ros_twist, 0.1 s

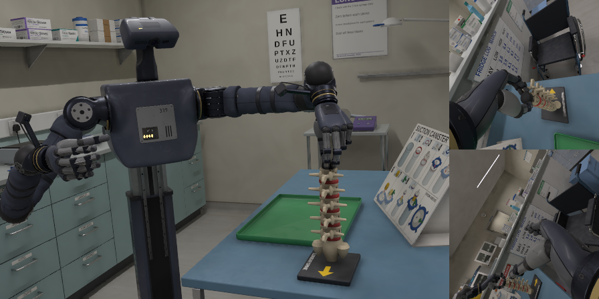R 576 -237 354, 36 92 17, 93 -35 -9, 96, tips 15 -12 123, 21 106 124, 4 106 125, -13 107 122, -28 104 102. L 672 267 262, -1 0 -100, -95 31 1, 23, tips 16 -28 124, 23 -65 125, 6 -66 124, -9 -40 59, -21 -40 53. Camera 1570 -343 492, -92 36 -17, 38 92 -7

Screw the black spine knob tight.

right_twist: {linear: {x: 0.000, y: 0.000, z: 0.000}, angular: {x: 0.00, y: 0.00, z: 0.00}}
right_gripper: {position: 0.096}
right_thumb: {thumb_x: 0.000, thumb_y: 0.000, thumb_z: 0.000}
right_index: {index_x: 0.000, index_y: 0.000, index_z: 0.000}
right_middle: {middle_x: 0.000, middle_y: 0.000, middle_z: 0.000}
right_ring: {ring_x: 0.000, ring_y: 0.000, ring_z: 0.000}
right_little: {little_x: 0.000, little_y: 0.000, little_z: 0.000}
left_twist: {linear: {x: -0.003, y: 0.002, z: -0.001}, angular: {x: -0.07, y: 0.03, z: -1.75}}
left_gripper: {position: 0.009}
left_thumb: {thumb_x: 0.000, thumb_y: 0.000, thumb_z: 0.000}
left_index: {index_x: 0.000, index_y: 0.000, index_z: 0.000}
left_middle: {middle_x: 0.000, middle_y: 0.000, middle_z: 0.000}
left_ring: {ring_x: 0.000, ring_y: 0.000, ring_z: 0.000}
left_little: {little_x: 0.000, little_y: 0.000, little_z: 0.000}
